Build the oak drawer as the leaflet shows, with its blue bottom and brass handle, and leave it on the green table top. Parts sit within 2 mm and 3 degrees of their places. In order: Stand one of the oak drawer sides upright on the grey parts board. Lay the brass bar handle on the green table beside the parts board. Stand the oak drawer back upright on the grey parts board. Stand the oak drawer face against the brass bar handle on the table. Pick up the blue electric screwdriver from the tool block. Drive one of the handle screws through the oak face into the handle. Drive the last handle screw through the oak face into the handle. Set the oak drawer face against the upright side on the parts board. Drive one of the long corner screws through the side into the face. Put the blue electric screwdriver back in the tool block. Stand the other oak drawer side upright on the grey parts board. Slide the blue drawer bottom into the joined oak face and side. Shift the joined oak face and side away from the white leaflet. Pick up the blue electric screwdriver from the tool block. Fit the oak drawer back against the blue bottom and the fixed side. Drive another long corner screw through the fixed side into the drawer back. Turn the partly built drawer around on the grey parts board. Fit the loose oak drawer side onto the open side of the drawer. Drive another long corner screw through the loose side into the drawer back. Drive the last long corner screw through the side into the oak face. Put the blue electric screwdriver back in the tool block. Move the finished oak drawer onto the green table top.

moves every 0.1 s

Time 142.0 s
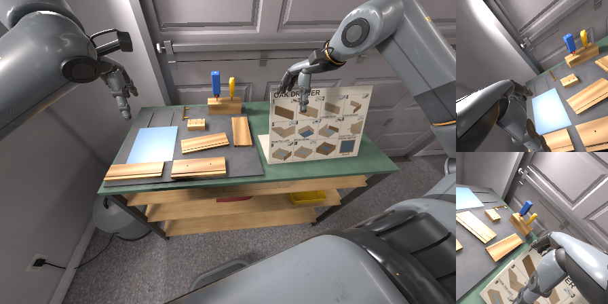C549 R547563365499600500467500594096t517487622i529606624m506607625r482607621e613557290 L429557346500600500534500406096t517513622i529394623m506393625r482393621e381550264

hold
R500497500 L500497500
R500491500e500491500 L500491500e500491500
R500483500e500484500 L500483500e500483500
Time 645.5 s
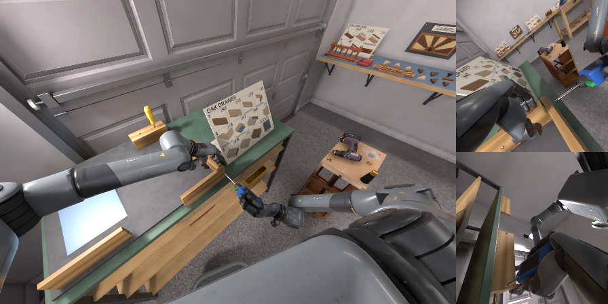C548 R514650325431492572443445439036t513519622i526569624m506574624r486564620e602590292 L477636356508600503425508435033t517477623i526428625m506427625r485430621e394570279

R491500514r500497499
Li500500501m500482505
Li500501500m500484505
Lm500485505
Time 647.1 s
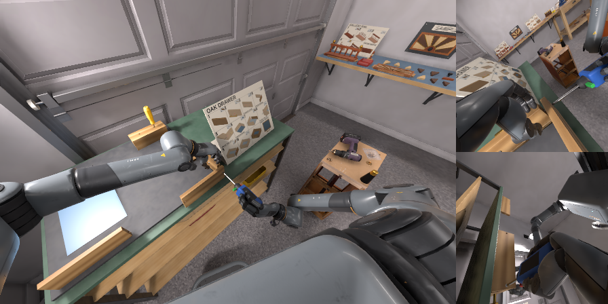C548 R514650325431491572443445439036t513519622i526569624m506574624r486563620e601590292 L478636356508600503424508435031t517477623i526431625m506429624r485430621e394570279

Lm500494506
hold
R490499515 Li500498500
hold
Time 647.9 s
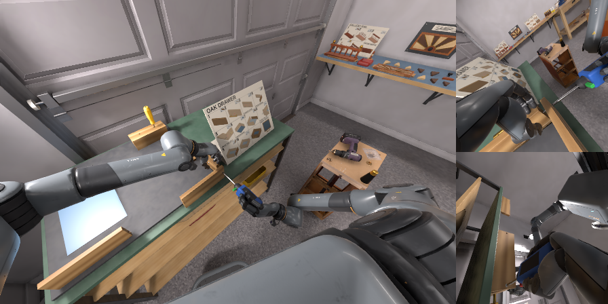C548 R514650326430491571444445438036t513519622i526569624m506574624r486563620e601590292 L478636356508600503424508435029t517477623i526430624m506432624r485430621e394570279

Lm500487506
hold
Lm500486506
Li500500501
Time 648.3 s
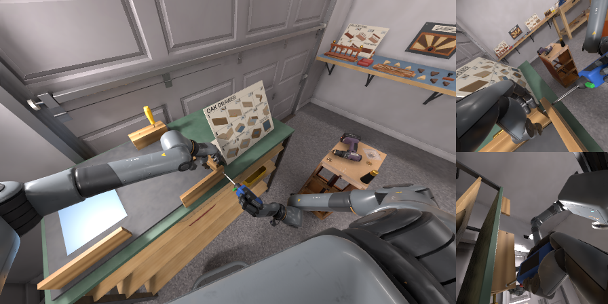C548 R514650326430491571444445438036t512519622i526569624m506574624r486563620e601590292 L478636356508600503424508435029t517477623i526429624m506432624r485430621e394569279

Lm500485506
hold
Lm500485505
hold
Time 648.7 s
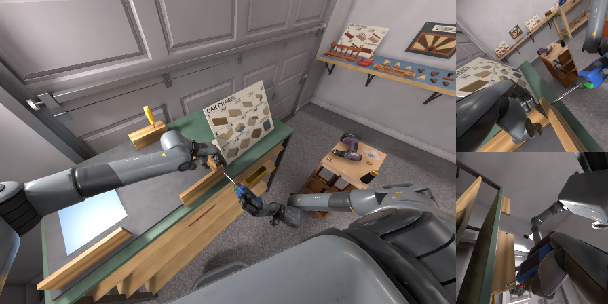C548 R514650326431491572443445438036t512519622i526569624m506574624r486564620e601590292 L478636356508600503424508435032t517477623i526428625m506428625r485430621e394570279

R489500514498499499500
Li500502499
R491500513 Lm500490505
hold
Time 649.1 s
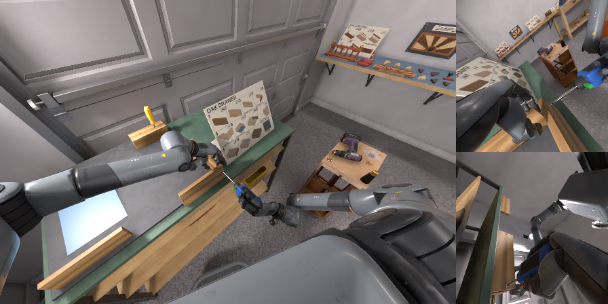C548 R513649326431491571444445438036t512519622i526569624m506574625r486564620e601590292 L478636356508600503424508435032t517477623i526431624m506427624r485430621e394570279

R491500513 Lm500492505
Li500499500
Lm500493506
hold
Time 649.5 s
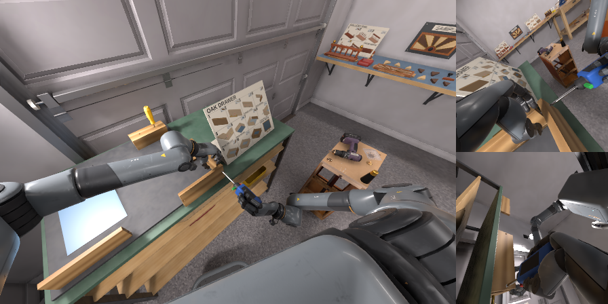C548 R513649326430491571444445438036t512519622i526569624m506574625r486564620e601590292 L478636356508600503424508435032t517477623i526430624m506428624r485430621e394570279

R494500511 Lm500493506
R496501508 Lm500493505
R497501507
R496501507 Lm500494505
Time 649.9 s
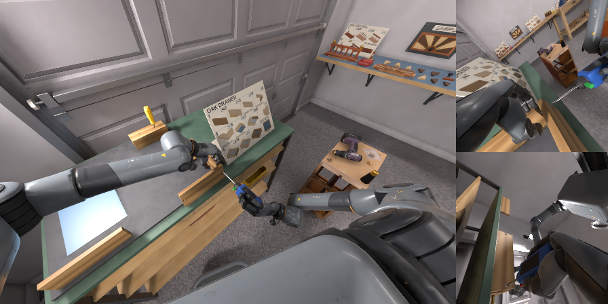C548 R514649326430491571444445438036t512519622i526569624m506574625r486564620e602590292 L478636356508600503424508435031t517477623i526430624m506428624r485430621e395570279

R497501506
R497501505
R498501505
R498501504 Lm500495505
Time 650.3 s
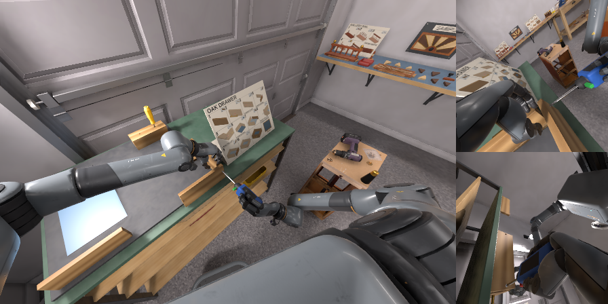C548 R514649325430492571444445438036t512519622i526569625m506574625r486564620e602589291 L479636355508600503424509435031t517477623i526430624m506429624r485430621e395570279

hold
hold
hold
R499502504
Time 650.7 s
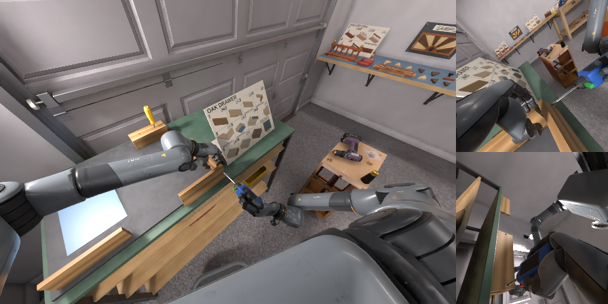C548 R514649325430492571444445438036t512519622i526569625m506574625r486564620e602589291 L479636355508600503424509435031t517477623i526430624m506429624r485430621e395570278

hold
Lm500495505
hold
hold
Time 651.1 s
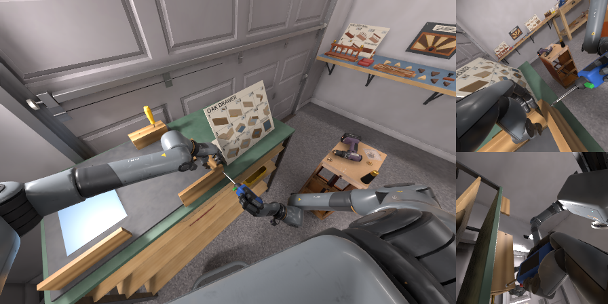C548 R514649325430492571444445438036t512519622i526569625m506574625r486564620e602589291 L479636355509600503424509435031t517477623i526430624m506429624r485430621e395570278

R499501503 Lm500496505
R500501502
hold
hold
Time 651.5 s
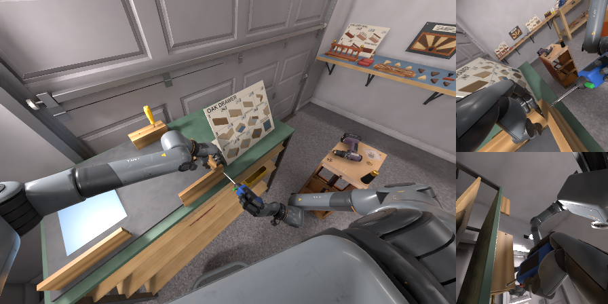C548 R514649325430492571444445438036t512519622i526569625m506574625r486564620e603589291 L479636355509600503424509436031t517477623i526430624m506430624r485430621e395570278

L498524493
L498522494
L499519495
L499515496
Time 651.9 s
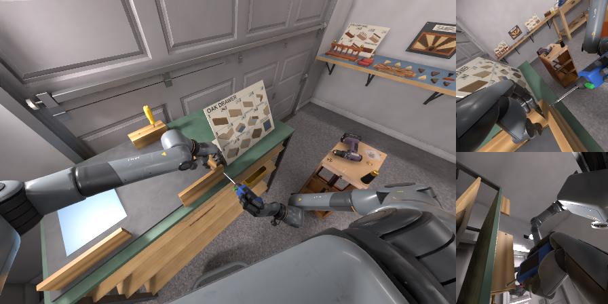C548 R514649325430492571444445438036t512519622i526569625m506574625r486564620e603589291 L479636355508600502424508435030t517477623i526430624m506430625r485430621e395569278

L500511497m500495505
R499501502 L500508498
L501505499
L501502500
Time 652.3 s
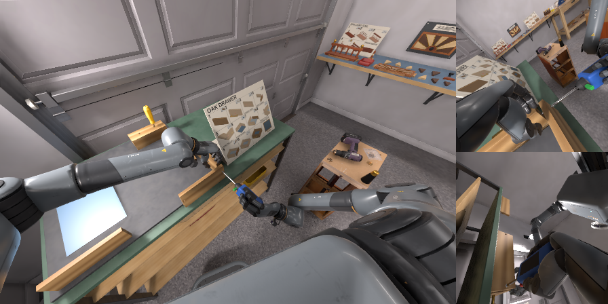C549 R515649324430492571444445438036t512519622i526569625m506575625r486564620e603589290 L479634355507600499424505435030t517477623i526430624m506430628r485430621e396568279

L500498502
L499495506m500495501
L498496513m500495500
L496498519m500503496
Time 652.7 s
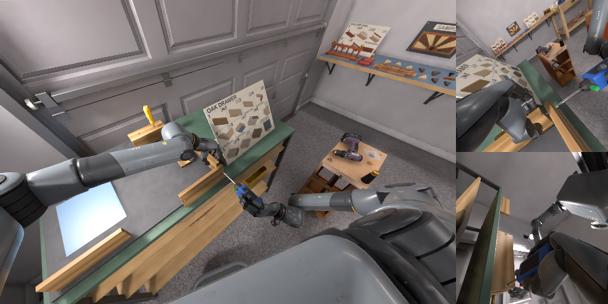C549 R515649324430492571444445438036t512519622i526569625m506575625r486564620e603589290 L478633358507600497424503435033t517477623i526430624m506424629r485430621e397566280

L496502520m500505496
L496505518
L497512512e509501506
L498518506e507505503
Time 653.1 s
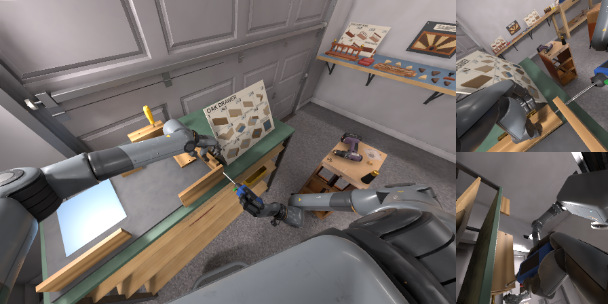C549 R515649324430492571444445438036t512519622i526569625m506575625r486564620e603589290 L477636365507600497424503435031t517477623i526430624m506430625r485430621e402567283

L499517502
L500514500
hold
L499503499
